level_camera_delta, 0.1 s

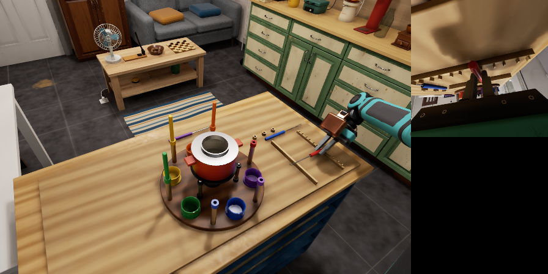R 469 688 679, -61 71 -35, 50 0 -87, 12. Camera 726, 2 68 73, 100 -3 0

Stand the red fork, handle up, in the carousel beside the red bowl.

R493471498503497496488
